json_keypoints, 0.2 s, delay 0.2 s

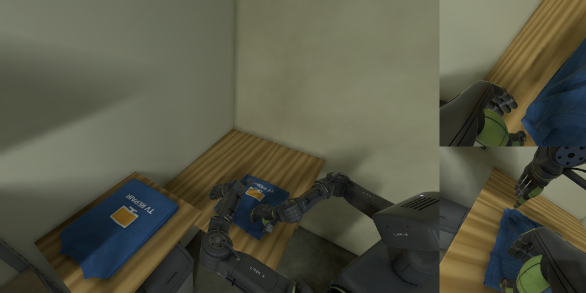R 438 100 886, 3 8 -100, 98 20 4, 40, tips 15 19 124, 21 74 125, 4 75 125, -12 75 121, -28 77 109. L 642 179 885, 4 8 -100, -99 -9 -5, 40, tips 15 -20 124, 21 -74 126, 4 -74 125, -13 -75 122, -27 -77 109. Base. Camera 37 497 1745, 70 -37 -60, -48 -88 -2
{"right": {"points": [434.2, 91.2, 1005.2, 408.3, 94.3, 884.2, 467.4, 106.3, 886.9], "thumb": [15.2, 19.1, 124.2], "index": [20.9, 74.2, 125.3], "middle": [4.3, 74.7, 125.4], "ring": [-12.2, 74.5, 121.2], "little": [-27.8, 77.0, 108.9]}, "left": {"points": [637.3, 169.1, 1004.6, 612.8, 176.5, 883.6, 672.1, 182.0, 886.6], "thumb": [14.7, -19.7, 124.4], "index": [21.1, -74.4, 125.8], "middle": [4.0, -74.2, 125.3], "ring": [-12.8, -75.1, 122.0], "little": [-27.5, -76.8, 109.5]}, "base": [0.0, 0.0, 0.000]}

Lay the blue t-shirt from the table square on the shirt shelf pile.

{"right": {"points": [434.0, 85.1, 994.8, 406.7, 86.2, 873.4, 470.9, 101.6, 877.1], "thumb": [15.2, 16.1, 124.2], "index": [20.9, 77.2, 125.3], "middle": [4.3, 77.7, 125.4], "ring": [-12.1, 77.5, 121.2], "little": [-27.8, 80.0, 108.9]}, "left": {"points": [646.3, 169.8, 993.9, 615.9, 172.4, 873.3, 680.6, 182.3, 875.0], "thumb": [14.8, -16.7, 124.4], "index": [21.1, -77.4, 125.8], "middle": [4.0, -77.2, 125.3], "ring": [-12.8, -78.1, 122.0], "little": [-27.5, -79.8, 109.4]}}
